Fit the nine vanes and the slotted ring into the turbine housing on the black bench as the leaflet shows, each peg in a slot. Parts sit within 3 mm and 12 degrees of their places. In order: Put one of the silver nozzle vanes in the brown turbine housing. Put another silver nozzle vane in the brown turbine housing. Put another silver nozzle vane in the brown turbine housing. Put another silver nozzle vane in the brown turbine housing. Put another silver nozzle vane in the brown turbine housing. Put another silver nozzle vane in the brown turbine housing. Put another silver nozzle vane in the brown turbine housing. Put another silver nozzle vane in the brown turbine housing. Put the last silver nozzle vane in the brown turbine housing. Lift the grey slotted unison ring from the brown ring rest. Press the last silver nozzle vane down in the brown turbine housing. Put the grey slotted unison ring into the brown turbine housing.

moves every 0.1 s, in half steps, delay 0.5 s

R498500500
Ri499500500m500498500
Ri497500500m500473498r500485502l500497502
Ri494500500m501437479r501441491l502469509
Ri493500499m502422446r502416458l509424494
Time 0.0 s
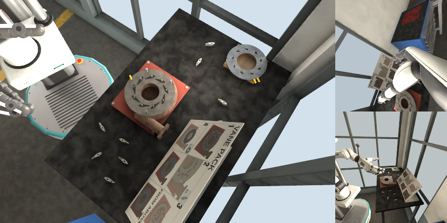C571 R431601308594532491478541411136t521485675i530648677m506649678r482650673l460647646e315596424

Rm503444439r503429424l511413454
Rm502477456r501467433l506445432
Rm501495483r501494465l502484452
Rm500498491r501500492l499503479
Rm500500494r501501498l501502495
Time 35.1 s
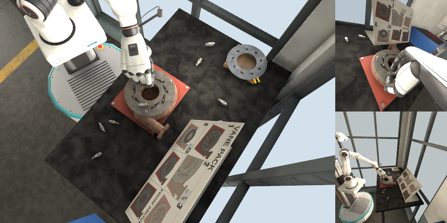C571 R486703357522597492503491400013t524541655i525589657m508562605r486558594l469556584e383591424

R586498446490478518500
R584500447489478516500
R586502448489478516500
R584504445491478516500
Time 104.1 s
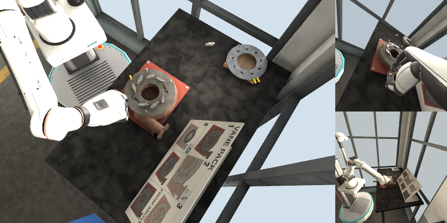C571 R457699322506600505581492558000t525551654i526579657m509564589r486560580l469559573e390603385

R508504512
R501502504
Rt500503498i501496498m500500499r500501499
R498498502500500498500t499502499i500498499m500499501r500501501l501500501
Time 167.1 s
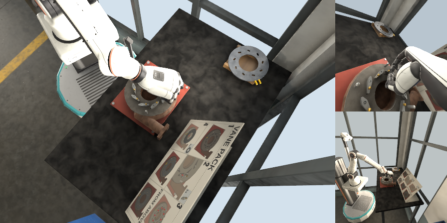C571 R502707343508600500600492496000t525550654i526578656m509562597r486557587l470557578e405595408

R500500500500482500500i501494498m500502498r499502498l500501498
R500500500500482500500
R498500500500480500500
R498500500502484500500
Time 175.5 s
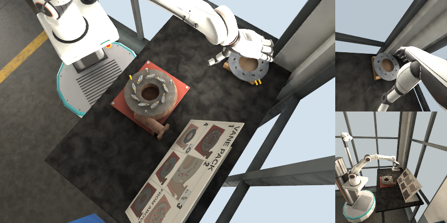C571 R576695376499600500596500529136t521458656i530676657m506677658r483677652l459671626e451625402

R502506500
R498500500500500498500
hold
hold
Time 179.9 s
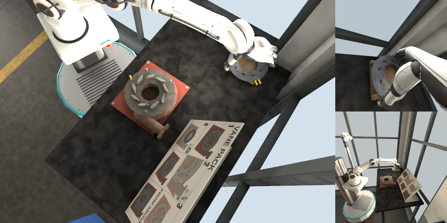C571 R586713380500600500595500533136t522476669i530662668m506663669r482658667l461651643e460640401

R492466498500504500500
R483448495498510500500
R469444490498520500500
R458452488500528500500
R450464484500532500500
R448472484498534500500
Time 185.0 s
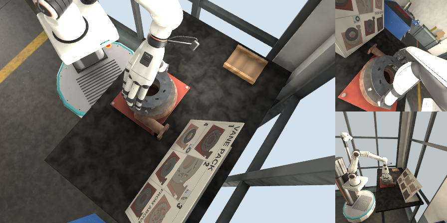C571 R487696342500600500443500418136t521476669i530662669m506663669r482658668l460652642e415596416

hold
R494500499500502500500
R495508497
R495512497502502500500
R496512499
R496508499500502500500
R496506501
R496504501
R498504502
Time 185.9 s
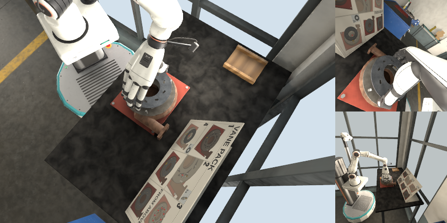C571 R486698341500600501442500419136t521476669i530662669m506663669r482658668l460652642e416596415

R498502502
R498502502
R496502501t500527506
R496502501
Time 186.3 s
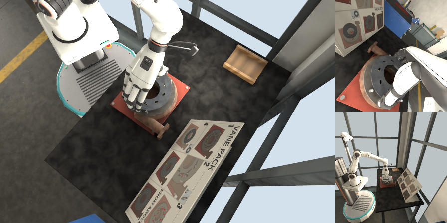C571 R486701341499600501441500419136t521476669i530662669m506663669r482658668l460652642e417597414

R498500500
R498500502
hold
R496500501
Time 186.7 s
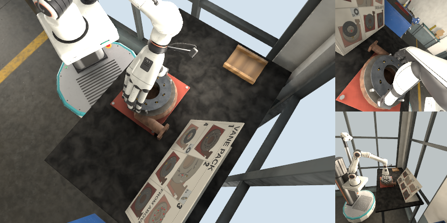C571 R486703341499600501441500419136t521476669i530662669m506663669r482658668l460652642e418597414

hold
hold
R498504500t499513504i499494502m500495501r501496501l500501499
Rt499500500i500500501m499500500r499500500l500501500
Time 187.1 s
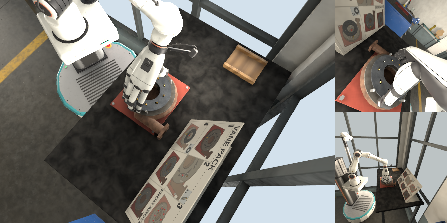C571 R486704341499600500441500419136t522476669i530662668m506663669r482657668l460652642e418597414

Rt500499499i500501499m500501499r500501499
Rt499499499i500501499m500502499r500502499l500503498
Rt500498499i500502498m500502498r501502498l500503498
Rt507497499i500503498m500503498r501503498l500503498
Rt507488494i500508493m500508493r501508493l500508494
Rt499486492i500506494m500509492r500508493l500510491
Rt496488491m500507495r500509493
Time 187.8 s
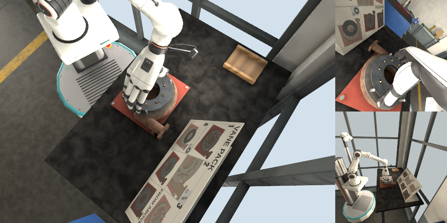C571 R486704341499600500441500419136t522474668i530664667m505664668r482659667l460653642e418597414

Rt494497496i500501499m500501500r499507495l499506495
Rt498501500
Rt499501501l499506495
Rt499500501l499505495
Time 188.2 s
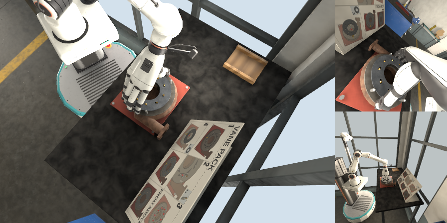C571 R486704341499600501441500419136t525460662i530671661m505673660r483667660l461660636e418597414

hold
Rl499503497
R496492501t500501500
R496484501
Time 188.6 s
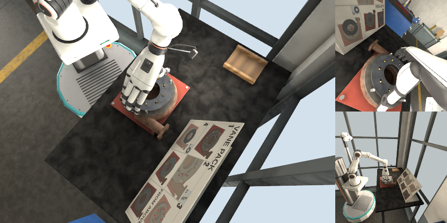C571 R486704341499600501441500419136t522459660i530672660m505673661r482673656l460665632e418597414

R498468502
R498450500
R497432504498498498500
R494418509495498495500
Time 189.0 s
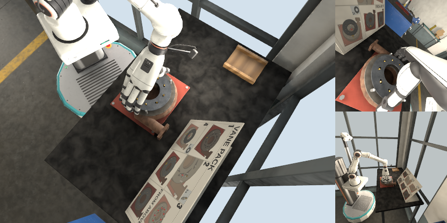C571 R486704341499600501441500419136t521459661i530672660m505673661r482673656l460667630e418597414

R489414522491498492500
R484422538489496486500
R478440549483494480500
R475458554480494478500
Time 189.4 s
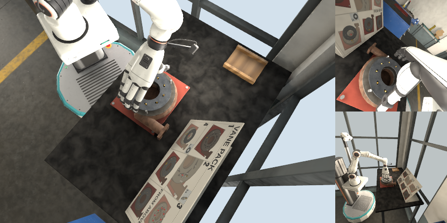C571 R486691342501600500442500419136t521460661i530672660m505673661r482673656l460668630e414595416

R477478555482494478500
R480490551483494480500
R481498545485496483500
R485502536489496486500
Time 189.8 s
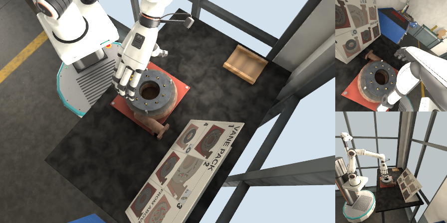C571 R483676350513598489444498417136t521460661i530672660m505673661r482673656l460668630e399591425

R489504522494496491500
R494502511497498495500
R497502505
hold
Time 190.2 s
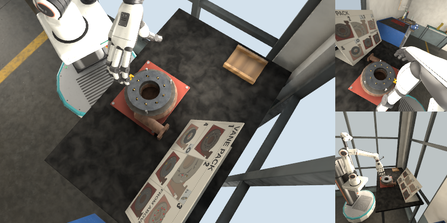C571 R480674359527594477447495415136t521460661i530672660m505673661r482673656l460668630e381590432

R498500500
hold
hold
hold
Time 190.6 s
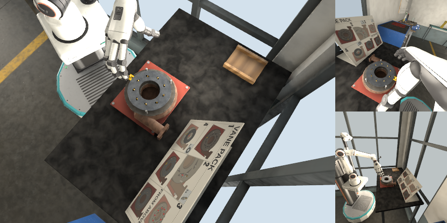C571 R479675362532591474448494415136t521460661i530672660m505673661r482673656l460668630e375590433

hold
R498500498
hold
R500500500
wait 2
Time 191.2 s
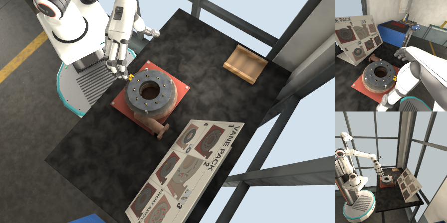C571 R479675362532591474448494415136t521460661i530672660m505673661r482673656l460668630e376590433

hold
hold
hold
hold
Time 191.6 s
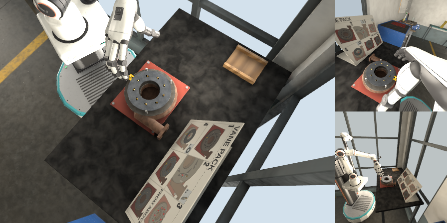C571 R479675362532591474448494415136t521460661i530672660m505673661r482673656l460668630e376590433

hold
hold
hold
hold
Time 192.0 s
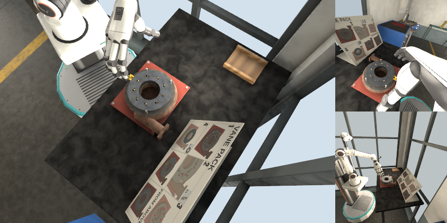C571 R479675362532591474448494415136t521460661i530672660m505673661r482673656l460668630e376590433

hold
hold
hold
hold
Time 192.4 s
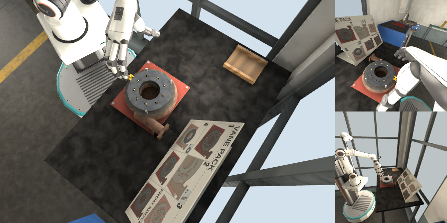C571 R479675362532591474448494415136t521460661i530672660m505673661r482673656l460668630e376590433

done
